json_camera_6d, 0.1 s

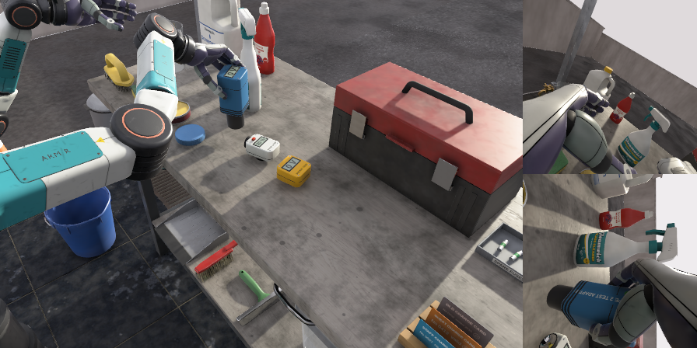R -81 -220 1022, 62 71 34, 35 -63 69, 56, tips 16 11 123, 21 82 123, 4 82 123, -12 81 120, -28 84 106. L -331 -382 995, 93 31 20, -6 67 -74, 93, tips 15 10 122, 21 -103 119, 4 -105 123, -13 -106 119, -28 -102 98. Camera 1553, -1 -75 -66
{"right": {"position": [-0.081, -0.220, 1.022], "rotation": [-0.701, 0.309, 0.642, 0.352, -0.634, 0.689], "gripper": 0.056, "thumb": [0.016, 0.011, 0.123], "index": [0.021, 0.082, 0.123], "middle": [0.004, 0.082, 0.123], "ring": [-0.012, 0.081, 0.120], "little": [-0.028, 0.084, 0.106]}, "left": {"position": [-0.331, -0.382, 0.995], "rotation": [0.368, -0.671, -0.644, -0.065, 0.672, -0.738], "gripper": 0.093, "thumb": [0.015, 0.010, 0.122], "index": [0.021, -0.103, 0.119], "middle": [0.004, -0.105, 0.123], "ring": [-0.013, -0.106, 0.119], "little": [-0.028, -0.102, 0.098]}}

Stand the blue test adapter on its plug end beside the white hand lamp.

{"right": {"position": [-0.085, -0.210, 1.037], "rotation": [-0.717, 0.362, 0.595, 0.315, -0.593, 0.741], "gripper": 0.041, "thumb": [0.016, 0.055, 0.107], "index": [0.020, 0.055, 0.119], "middle": [0.004, 0.068, 0.120], "ring": [-0.012, 0.075, 0.119], "little": [-0.028, 0.083, 0.106]}, "left": {"position": [-0.331, -0.382, 0.995], "rotation": [0.367, -0.671, -0.644, -0.065, 0.672, -0.738], "gripper": 0.093, "thumb": [0.015, 0.010, 0.122], "index": [0.021, -0.103, 0.119], "middle": [0.004, -0.105, 0.123], "ring": [-0.013, -0.106, 0.119], "little": [-0.028, -0.102, 0.098]}}
